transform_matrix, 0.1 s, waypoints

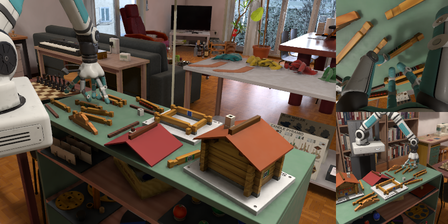R 413 428 52, 0 -1 -100, 88 47 0, 25, tips 0 -21 147, 113 -37 129, 12 17 147, -12 17 147, -112 -36 129. Base. Camera 87 -694 470, 49 78 -39, 85 -52 3
matrix: -0.474 0.880 -0.001 0.413 0.880 0.474 -0.006 0.428 -0.005 -0.003 -1.000 0.052; gripper: 0.025; thumb: 0.000 -0.021 0.147; index: 0.113 -0.037 0.129; middle: 0.012 0.017 0.147; ring: -0.012 0.017 0.147; little: -0.112 -0.036 0.129
base: 0.000 0.000 0.000

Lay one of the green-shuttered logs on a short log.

matrix: -0.480 0.877 0.002 0.400 0.877 0.480 0.002 0.441 0.001 0.003 -1.000 0.048; gripper: 0.026; thumb: 0.000 -0.020 0.147
base: 0.000 0.001 0.000
